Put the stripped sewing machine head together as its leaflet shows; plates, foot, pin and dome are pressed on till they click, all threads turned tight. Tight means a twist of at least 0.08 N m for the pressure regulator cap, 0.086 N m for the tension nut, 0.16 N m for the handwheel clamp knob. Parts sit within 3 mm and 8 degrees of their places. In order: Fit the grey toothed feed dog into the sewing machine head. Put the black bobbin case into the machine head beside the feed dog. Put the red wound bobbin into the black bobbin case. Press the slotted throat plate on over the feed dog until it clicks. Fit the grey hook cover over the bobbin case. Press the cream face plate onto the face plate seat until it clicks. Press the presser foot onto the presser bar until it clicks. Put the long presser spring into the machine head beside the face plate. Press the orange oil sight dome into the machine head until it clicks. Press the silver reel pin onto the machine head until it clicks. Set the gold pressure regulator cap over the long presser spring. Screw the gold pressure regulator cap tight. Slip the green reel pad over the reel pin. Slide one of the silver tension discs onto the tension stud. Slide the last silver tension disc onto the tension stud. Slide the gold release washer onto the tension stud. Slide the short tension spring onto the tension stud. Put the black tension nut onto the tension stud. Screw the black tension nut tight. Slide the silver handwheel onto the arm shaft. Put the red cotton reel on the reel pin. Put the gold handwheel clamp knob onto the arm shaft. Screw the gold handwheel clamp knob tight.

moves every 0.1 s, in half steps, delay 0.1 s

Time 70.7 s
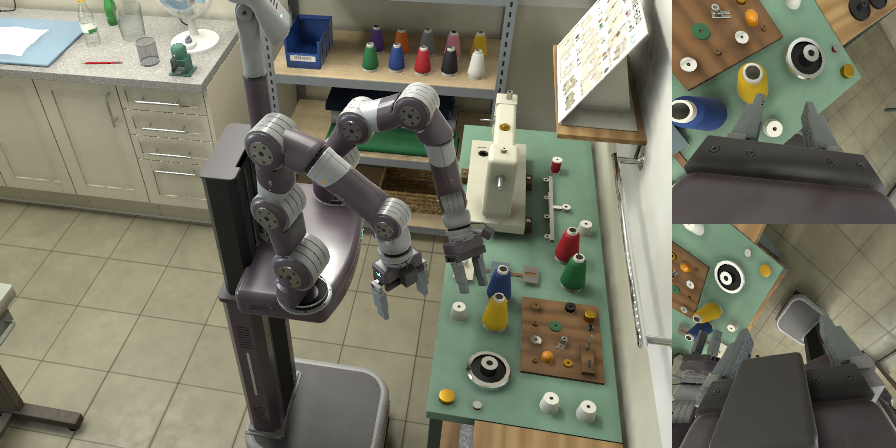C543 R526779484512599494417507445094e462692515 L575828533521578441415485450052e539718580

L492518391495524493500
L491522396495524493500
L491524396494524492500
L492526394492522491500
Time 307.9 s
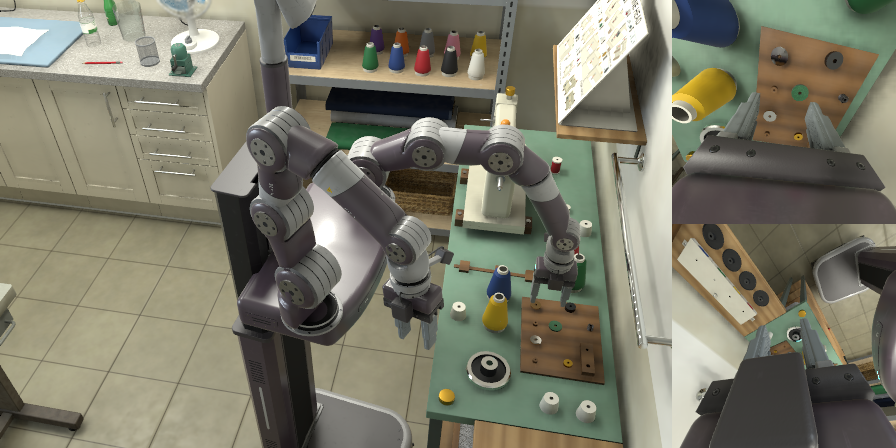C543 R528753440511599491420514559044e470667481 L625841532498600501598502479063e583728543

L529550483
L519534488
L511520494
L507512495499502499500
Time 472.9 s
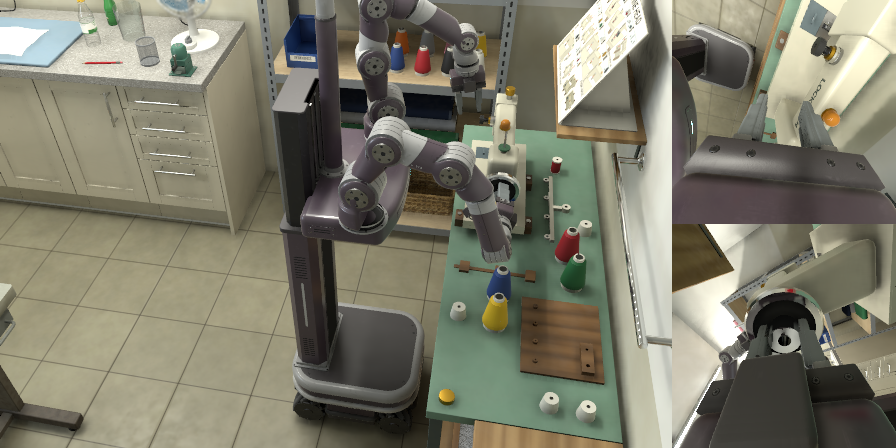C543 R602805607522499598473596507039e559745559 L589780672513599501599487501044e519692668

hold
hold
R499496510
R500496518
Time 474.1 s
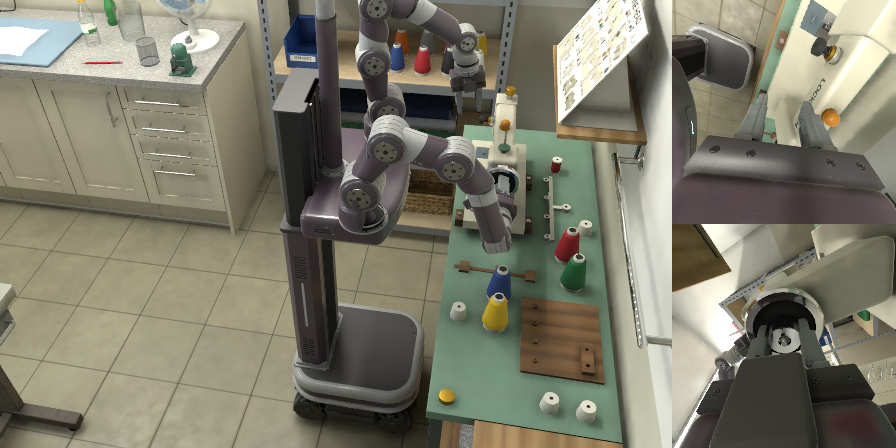C543 R603805615522499598473596507039e561744565 L589780672513599501599487501044e519692668

hold
R497498500500500500510 L501496501499496499500
R496498499500500500506 L507496501497490500500
R494498486e491502492 L514494502494482500500
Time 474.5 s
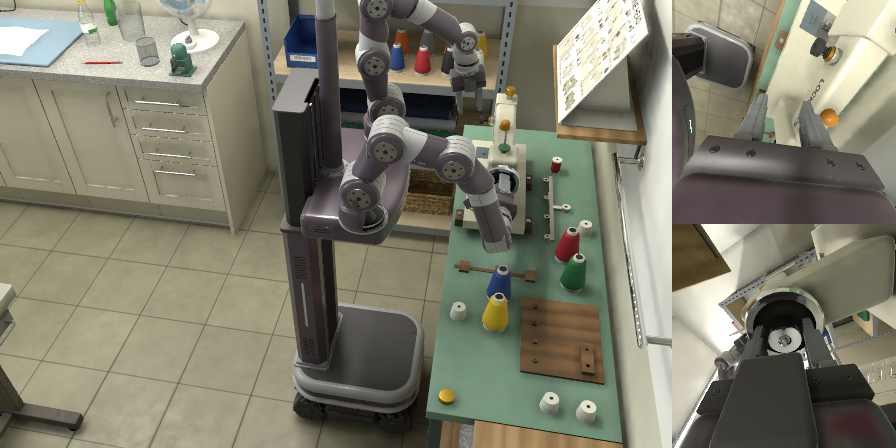C543 R603805615522499598473596507045e561744565 L590780672513599500599487504044e520692668

R493498472 L523492504493474499503e523496499
R490498454500502500500 L527488505492468501500
R487502443499506501500 L530488505492466501500
R487508454493514507500 L531490504492466501500
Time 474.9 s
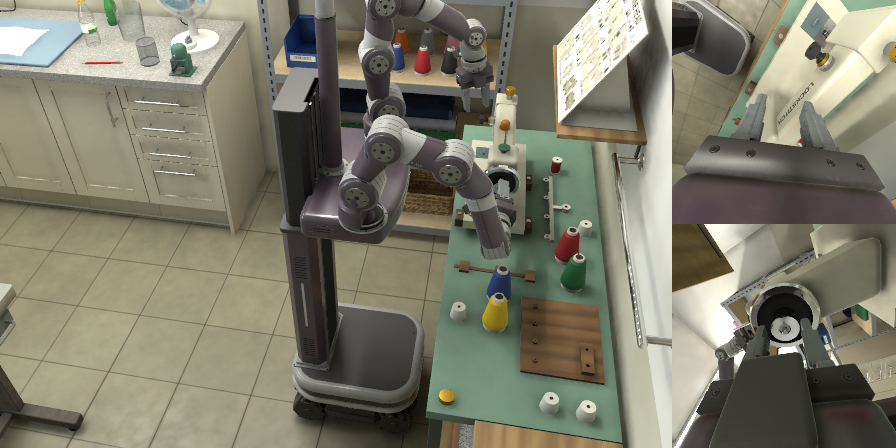C543 R602805608523500597473596507045e559744561 L595779673513599497596488524047e524691669

R491510474488524513500 L530488505490466499500
R494512486487528515500 L529490507490466499500
R495514488485530516500e461472511 L530490508490466499503
R495518488485528516500e462470512 L532490507490466499500e514500502
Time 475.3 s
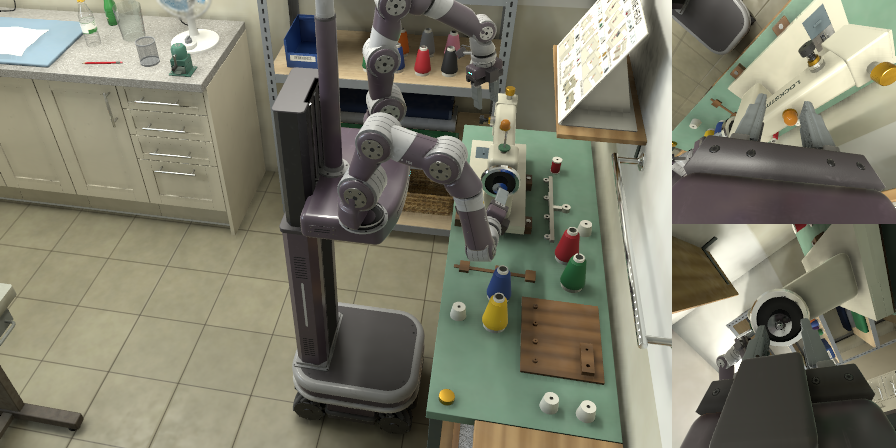C543 R600808601542512590464593504045e551738559 L603776674514599493585491552050e532691669

R492516488485528516500 L530492508490466499500e523502504
R494516486484528518500 L532492507490466499500e524502503
R494518486484528518500 L532492507490466499500e523502504
R494518486483526519500 L532494507490466499500e523504504
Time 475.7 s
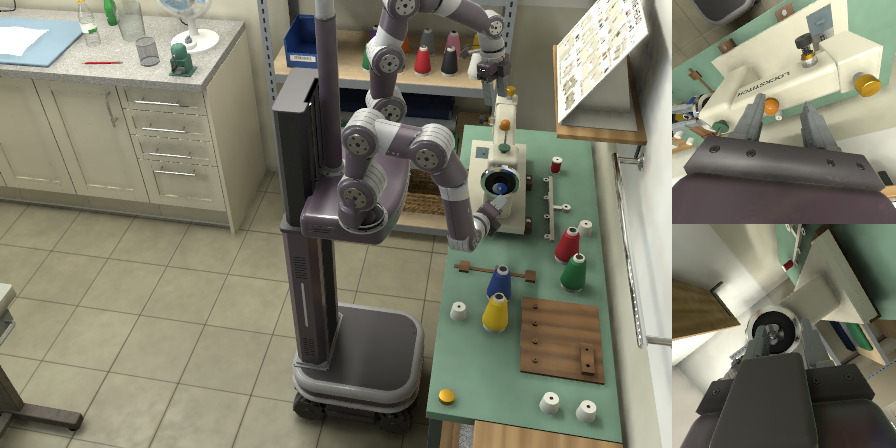C543 R599813598557528577452588503045e545731562 L610775676516598490568496573050e537692671

R492516485483526519500e477462520 L532494507490466499503e523504504
R491514484483526519500e484462518 L532494507491466498500e520504504
R490512481483524519500e487460518 L532496507491464498500e520502504
R490512478481524521500e488460519 L532500507490464496500e520504504
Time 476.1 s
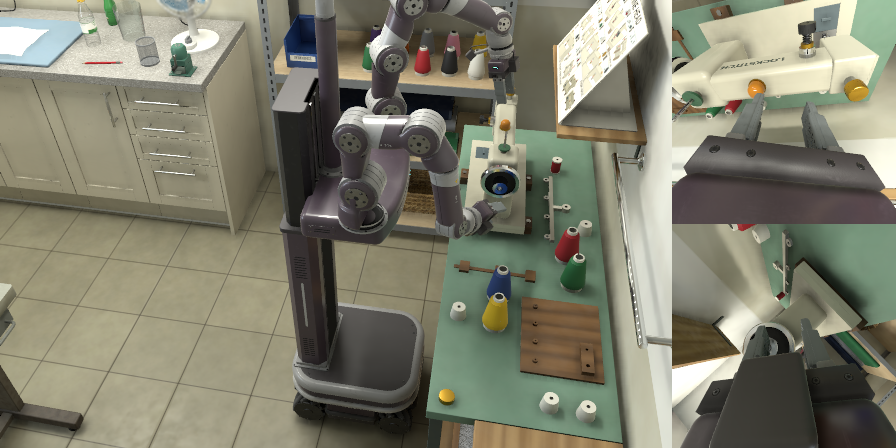C543 R598816595564545562442581502045e541725565 L617774677519597488550501587053e541692671

R490510478481524521500e487460521 L532504507490466496500e520504504
R489506477480522522500e487460521 L532506507491466495500e520506504
R489504474482522524500 L532510507491466495503e520504504
R489502474482522524500e486462519 L532512507490466494500e511504502
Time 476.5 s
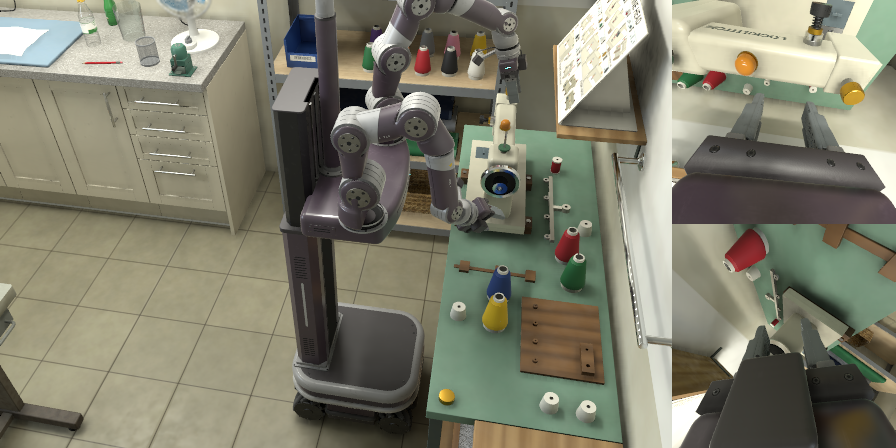C543 R596818589564565541428569503045e538715570 L625776679526596487522507597053e547694673

R488496471482522524500 L532514507491466492504
R487494470482522524500e485464516 L533516508491468492500e509506502
R485490468481520521500 L534518506491468492505
R481486467480522522500e480468514 L534524506491466492500e513508503
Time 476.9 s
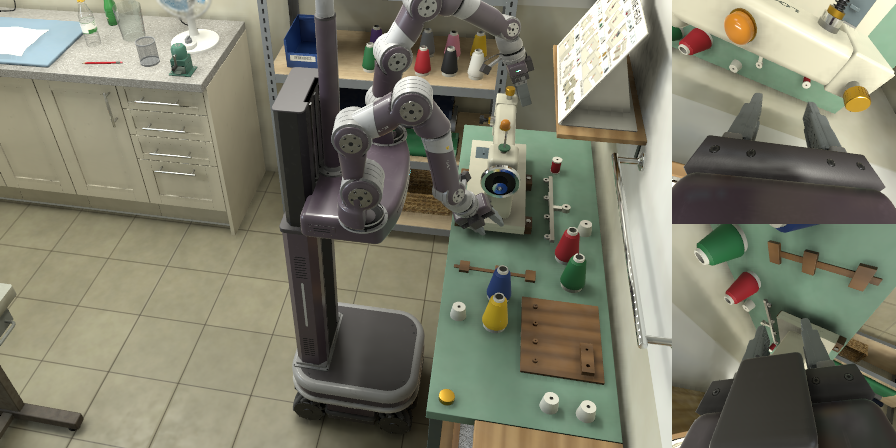C543 R593817583556580521418556507045e534707574 L633780680534593488497514599058e552696674

R477480466480522522500e474470514 L534526506491466492500
R470476468481522521500e454478513 L534528506491466492500
R465470467483522519500 L534532506491466492503
R458462460483526519500e435486507 L537534506492468491500e539508505
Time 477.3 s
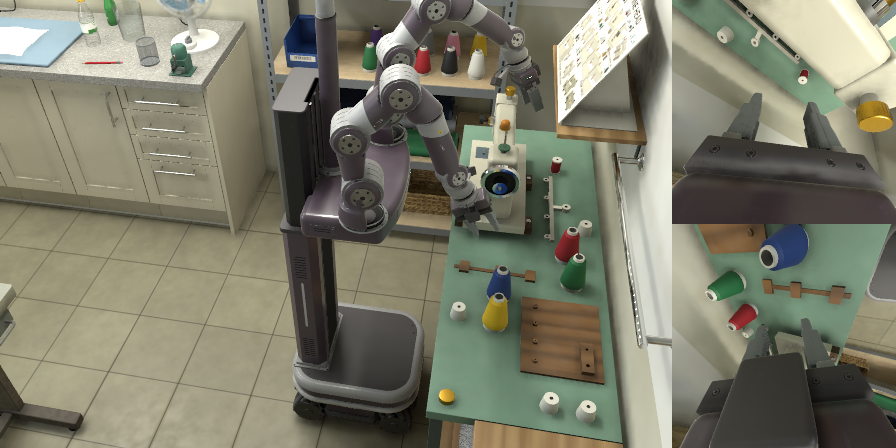C543 R587813576544590500411544515045e524702576 L641787682542591492472521594061e558699675

R453452453481528518500 L540540509491468489500
R451440443484528518500 L547550510491466489500
R447434439493526520500 L554558508492466491500
R444430437501524520500 L560564508494470492500
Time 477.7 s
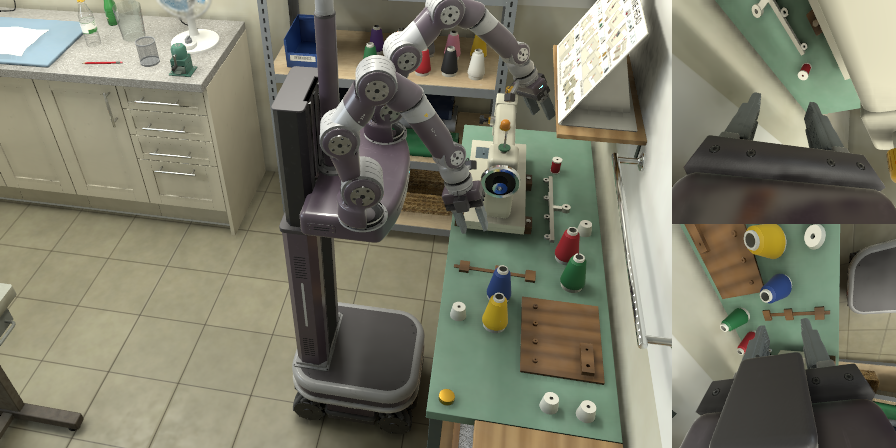C543 R576801564530594484410533529045e512695576 L652798684549587497452530582061e569704676

R444426437507522519500 L560572508495476493500
R450430442511516515500 L551576508498484496500
R454434449513512512500 L542584510501492499500
R466448460510510509500 L536590513504502504500
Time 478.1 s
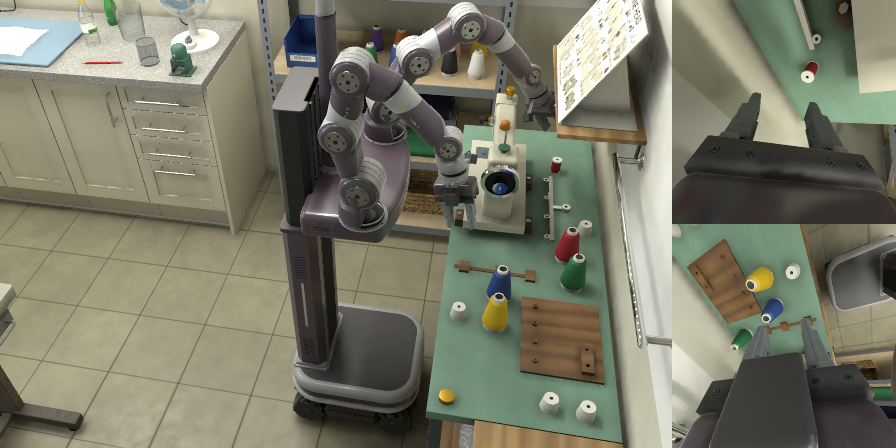C543 R565786552517598489412520543045e500691579 L663816686551586502442532575061e584717677

R477464469507506507500 L535594518508512509500
R485478478503504505500 L529582518511522515500
R489486485502502504500 L521566519512526519500
L511552518514528520500
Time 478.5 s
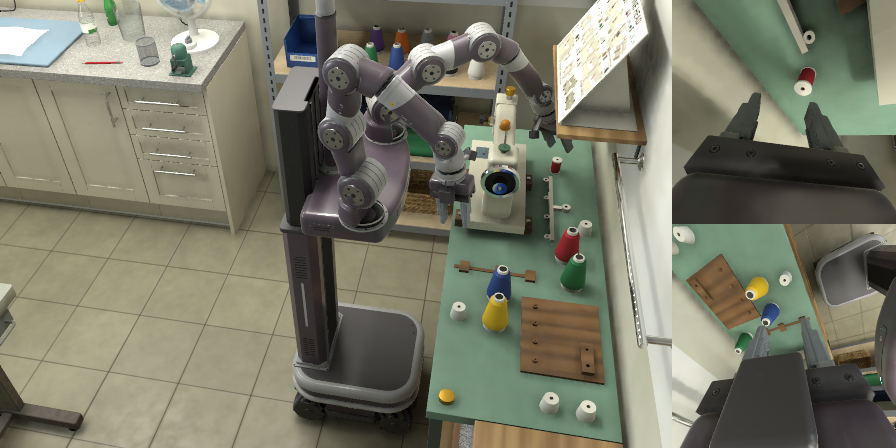C543 R562780548513599493413515547045e499691580 L670834690541591502449521584061e596733680

R497498495 L507540517515528519500
R498498496 L504530517514524518500
L502522515515522516500
L502514513512516513500
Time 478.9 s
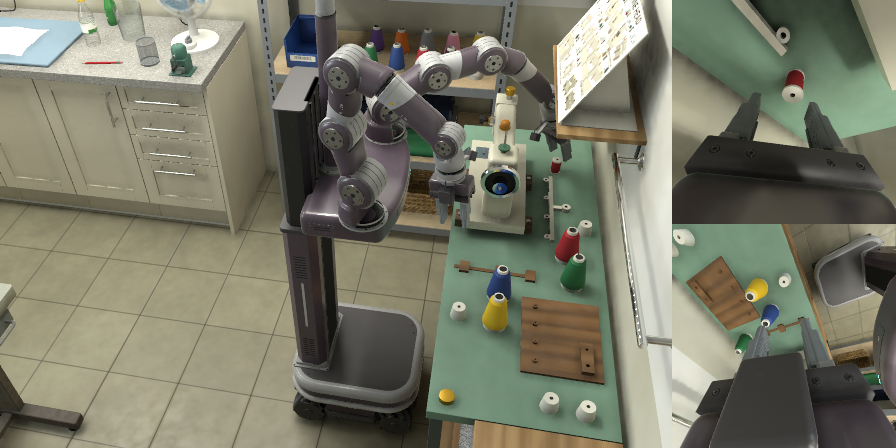C543 R561780548513599493413514547045e499691580 L671842694528596505464505593061e601744681

L501508508508510509500
L499504504504508504500
L499500501503506503500
L499498501
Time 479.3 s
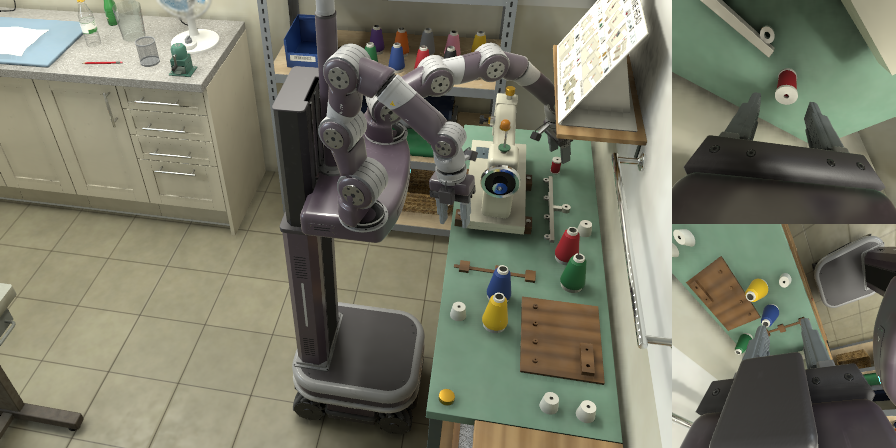C543 R561780547513599493413514547045e499691580 L672844695523597508470500595061e602747681

hold
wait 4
L497496497
R497500497 L496496496
hold
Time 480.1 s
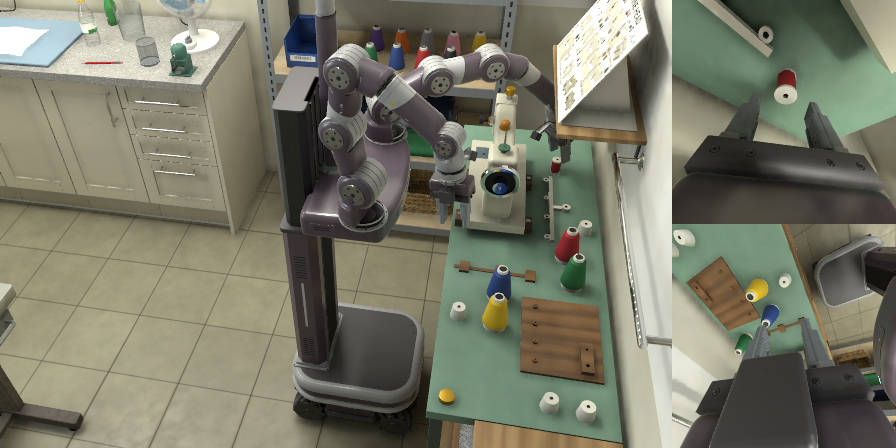C543 R562780547513599493413514547045e499691580 L672843695523597508470500595061e602747681

hold
hold
Re495514503 L500508503501500499487
L502518504501500499485
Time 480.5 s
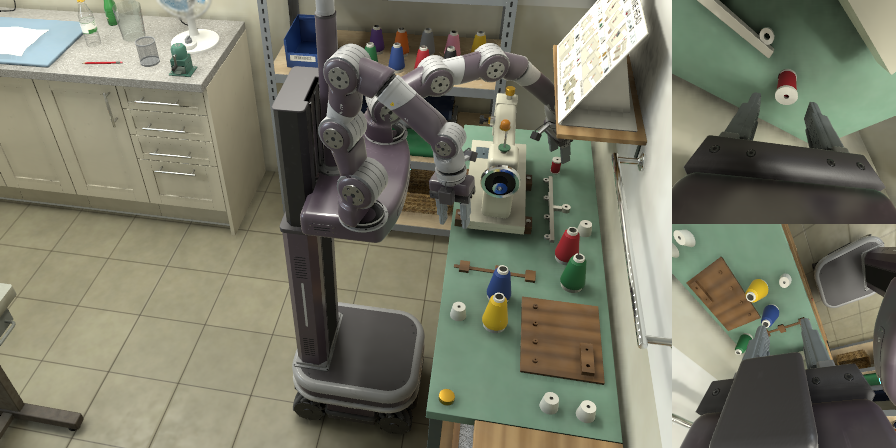C543 R561780547513599493413514547045e499692580 L672844695524597508470499595061e602748681

L500524503
L501526501
L497530500
L499526499
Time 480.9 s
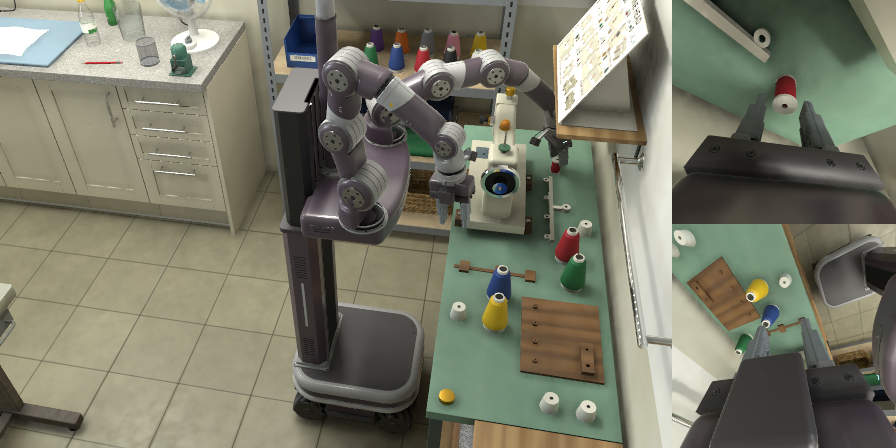C543 R561780547513599493413515547045e499693581 L672850696524597508470499595046e603752681

L499518499
L499512499
hold
L497500500
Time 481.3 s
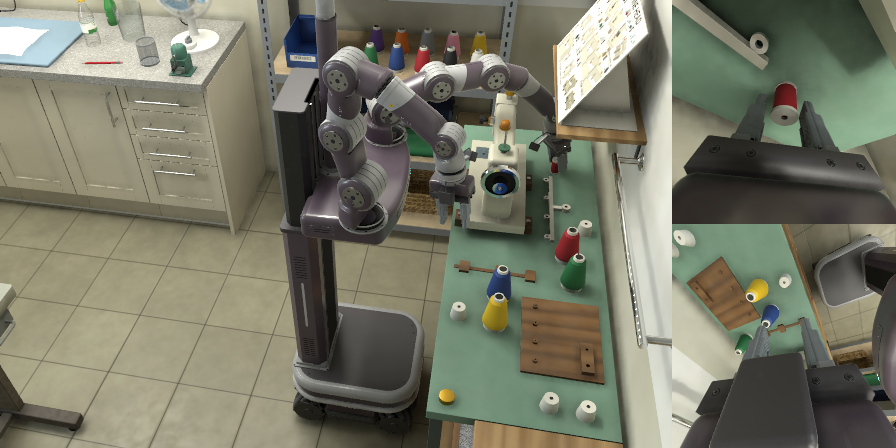C543 R561780547513599493413514547045e499693581 L672854696524597508470499595046e603755681

hold
hold
L499498499500500500460
L499498499500500500460
L499498499500500500460
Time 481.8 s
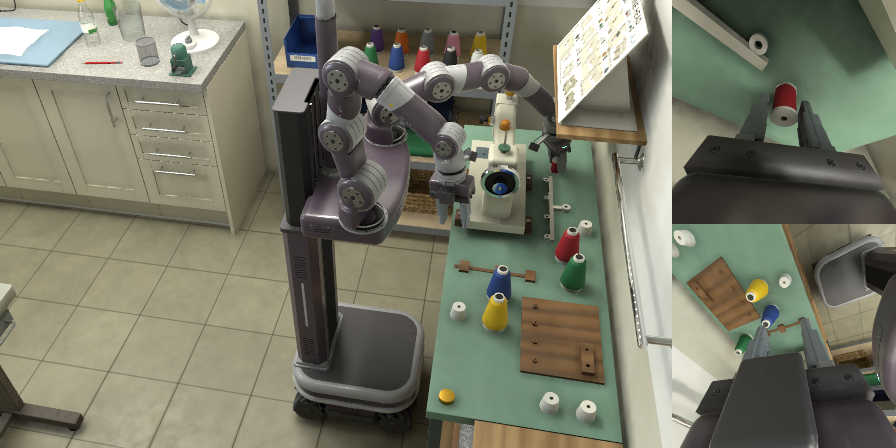C543 R561780547513599493413514547045e499693581 L672854696524597508470499595030e603756682

hold
L497496500
L497488500
L499480499
L497476497
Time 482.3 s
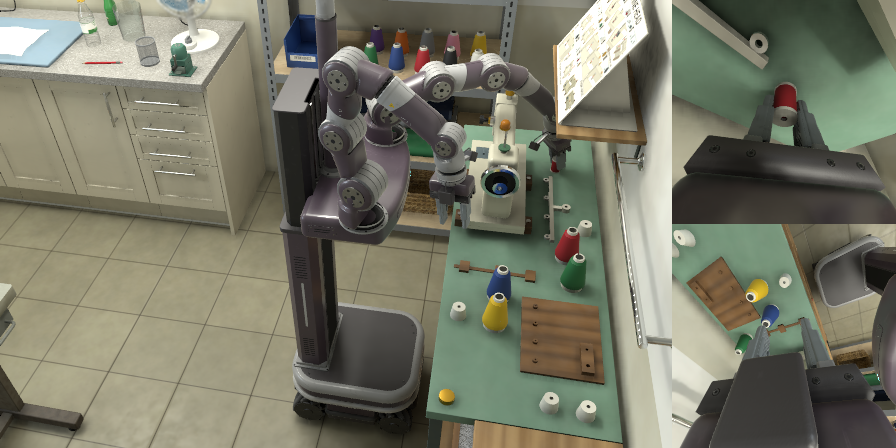C543 R562780547513599493413514547045e499693581 L672853696524597508470499595029e603755682

L499474499
L497478500
L497486500
hold
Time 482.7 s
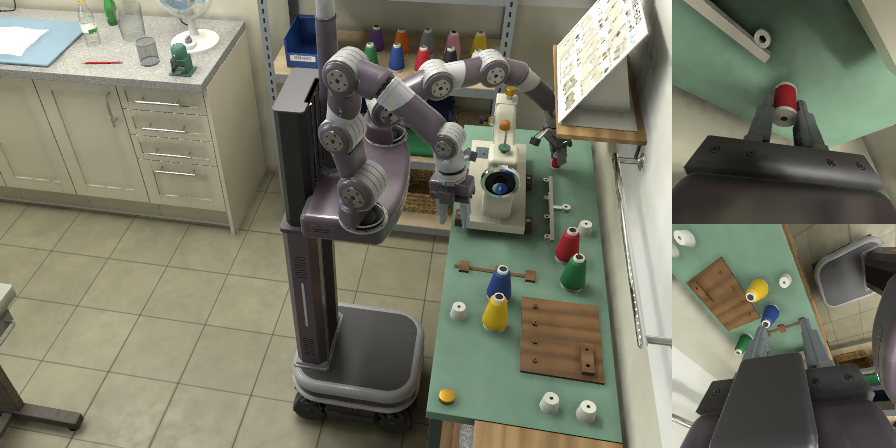C543 R561780547513599493413514547045e499693581 L672848696524597508470499595029e602751681

hold
hold
L497488497498496496500
L494478495495492493500
L490466494492486488500
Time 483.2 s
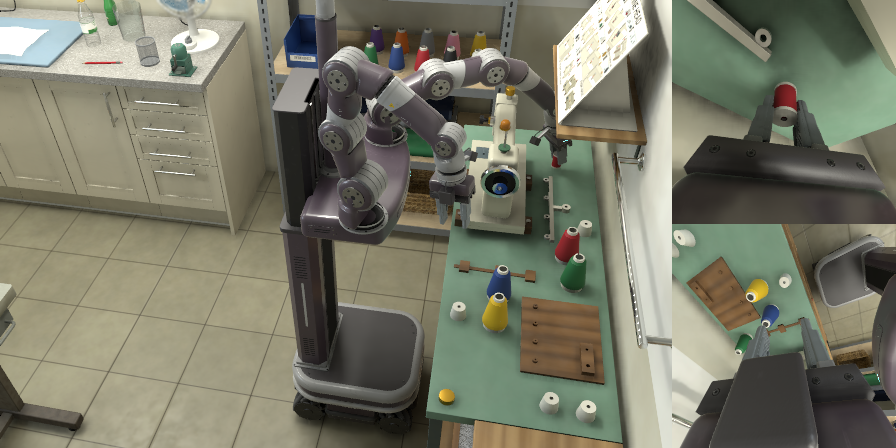C543 R562780547513599493413514547045e499693581 L672847695525596508468501595029e601748681

L487452491491482484500
L485440487488478481500
L484432485487476478500
L482428484487476478500
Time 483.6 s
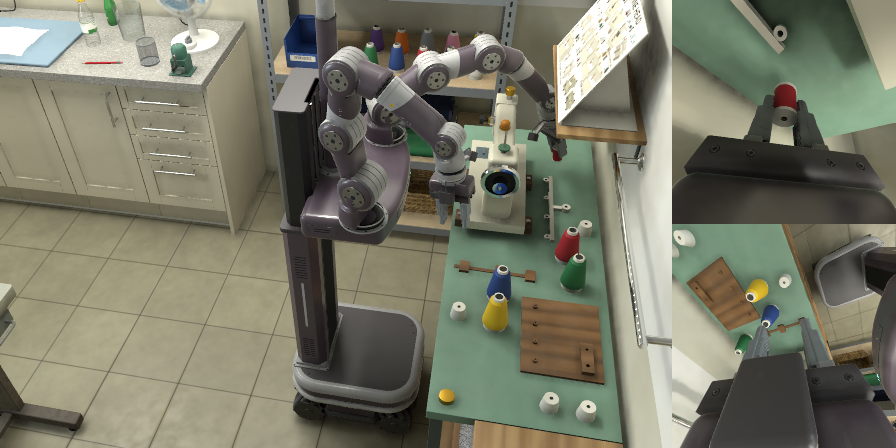C543 R561780547513599493413514547045e499693581 L670838694535593505457511590029e597738681

L481422483487476478500
L480412480487476478500
L476404479488476481500
L466404478489480482500
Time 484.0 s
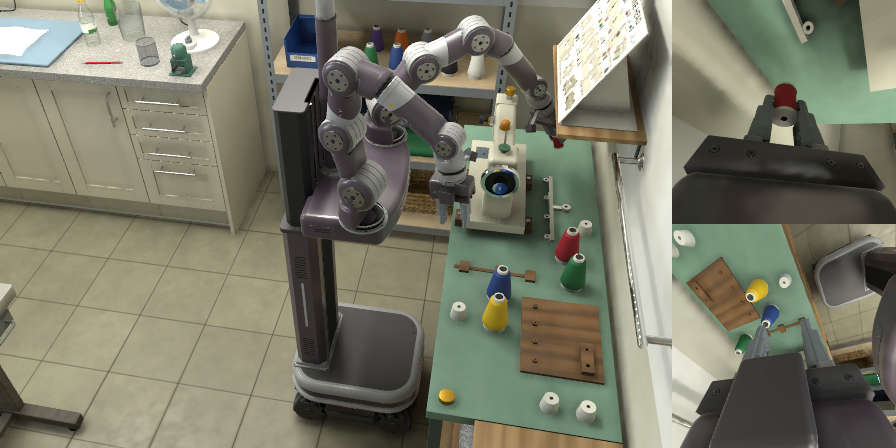C543 R561780547512599493413514547045e499693580 L666821690550586505445528579029e587722679

L455404479491484484500
L442412478494490489500
L432416477497494492500
L428422476498504496500
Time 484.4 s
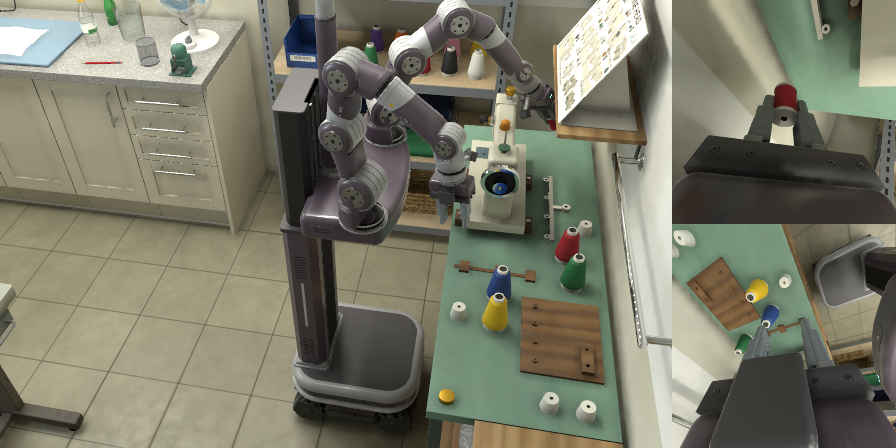C543 R561780547512599493413514547045e499693580 L657800685560580506440540569029e571707675

L428424473501512501500
L434434469506522505500
L441442467509530511500
L451456468512532513500
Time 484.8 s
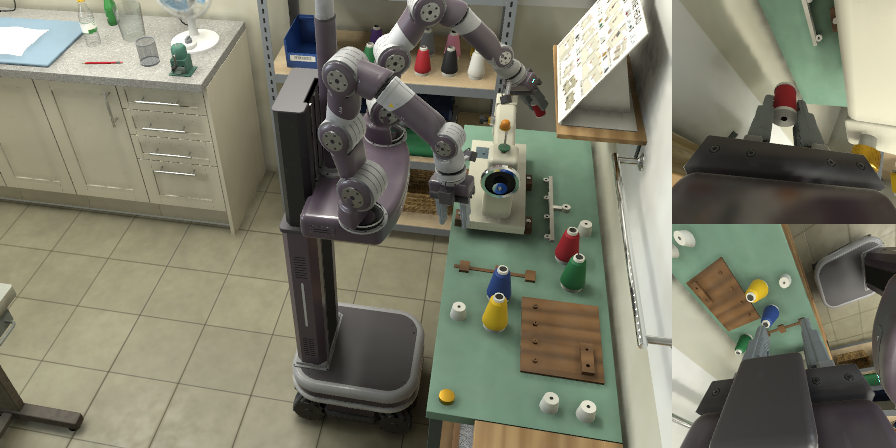C543 R561780547513599493413514547045e499693580 L642784679562579503446540574029e551697671

L463466470512532513500
L469472472512534513500
L471476472514534515500
L474478472514532515500
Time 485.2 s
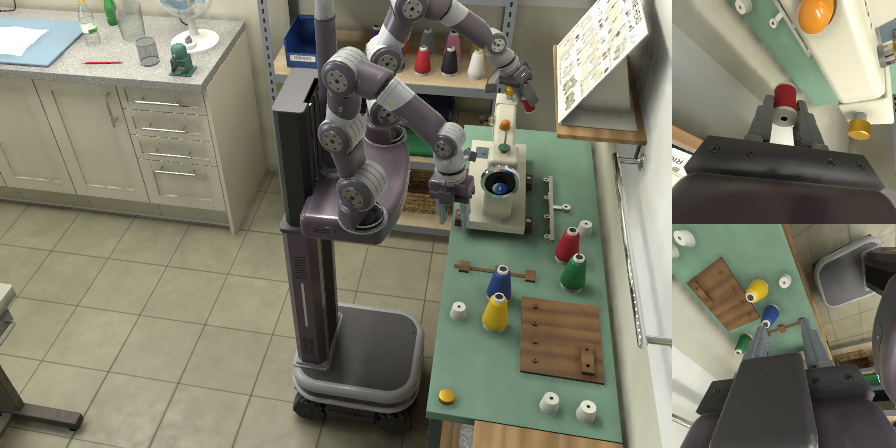C543 R561780547513599493413514547045e499693580 L633776673554584496462528588029e541694670

L476480470515532513500
L477482472513534512500
L477484472513534512500
L477484472513532512500
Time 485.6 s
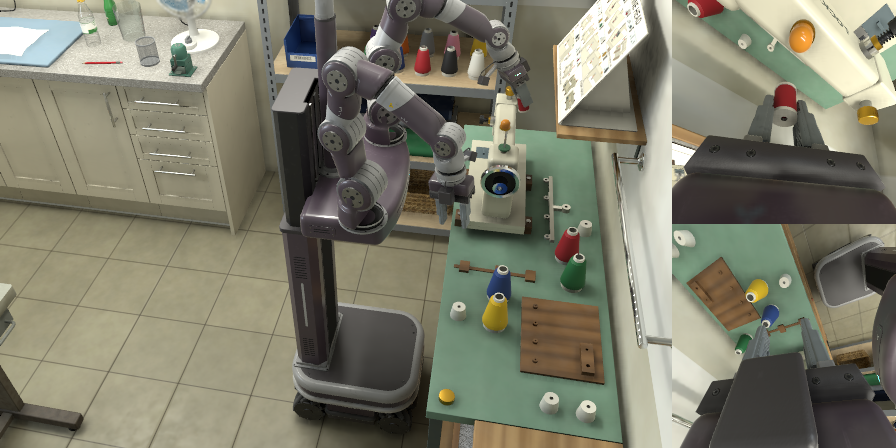C543 R561780547513599493413514547045e499693580 L627772666543590493485514598029e537693669

L478484470513532512500
L480486471513530512500
L482488476512528511500
L485490481509522508500
